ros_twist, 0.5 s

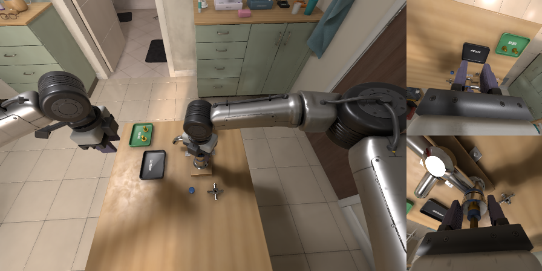R 487 -11 109, 0 0 -100, -54 -84 0, 51. L 478 244 206, 0 0 -100, 100 1 0, 28. Base. Camera 231 -4 591, 56 -4 -83, -6 -100 0

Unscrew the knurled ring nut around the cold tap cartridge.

right_twist: {linear: {x: 0.001, y: 0.000, z: -0.001}, angular: {x: 0.01, y: 0.00, z: -0.47}}
right_gripper: {position: 0.034}
left_twist: {linear: {x: 0.000, y: 0.000, z: 0.000}, angular: {x: 0.00, y: 0.00, z: 0.00}}
left_gripper: {position: 0.028}
cmd_vel: {linear: {x: 0.000, y: 0.000}, angular: {z: 0.000}}
